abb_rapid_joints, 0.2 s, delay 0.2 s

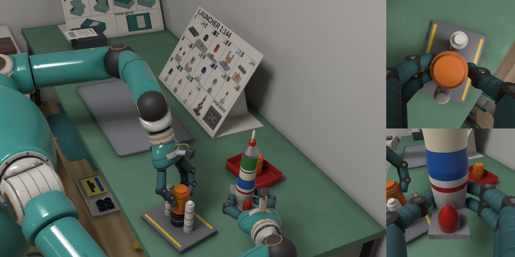R joints 36 75 13 87 141 -74 20, 527 -334 930, 29 93 -24, 96 -30 0, 36, tips 0 -28 145, 12 26 146, -12 25 146. L joints 127 19 -69 94 -99 78 -49, 419 -216 882, 18 -34 -92, -89 -46 0, 34, tips 0 25 145, 12 -26 146, -12 -26 147. Torso joints 330. Base. Camera -54 -1101 1742, 41 73 -55, 89 -45 6
T_ROB_R: MoveAbsJ [35.8,74.6,12.5,87.3,141.2,-74.4,19.7], vmax, fine, tool0;
T_ROB_R: g_MoveTo 36.0;
T_ROB_R: Set_thumb [0.0,-27.7,145.3];
T_ROB_R: Set_index [11.5,25.6,146.3];
T_ROB_R: Set_middle [-11.5,25.2,146.5];
T_ROB_L: MoveAbsJ [126.9,19.4,-69.4,93.7,-98.9,78.3,-49.2], vmax, fine, tool0;
T_ROB_L: g_MoveTo 34.3;
T_ROB_L: Set_thumb [0.0,25.4,145.3];
T_ROB_L: Set_index [11.5,-26.2,146.2];
T_ROB_L: Set_middle [-11.5,-26.0,146.6];
Set_torso [330.2];
Set_base [0.0,0.0,0.0];

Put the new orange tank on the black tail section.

T_ROB_R: g_MoveTo 21.2;
T_ROB_R: Set_thumb [0.0,-14.7,141.7];
T_ROB_R: Set_index [11.5,15.0,143.6];
T_ROB_R: Set_middle [-11.5,15.2,143.5];
T_ROB_L: MoveAbsJ [126.5,19.4,-69.7,94.0,-99.4,77.9,-49.0], vmax, fine, tool0;
T_ROB_L: g_MoveTo 19.9;
T_ROB_L: Set_thumb [0.0,15.5,142.7];
T_ROB_L: Set_index [11.5,-20.0,145.0];
T_ROB_L: Set_middle [-11.5,-18.3,145.1];
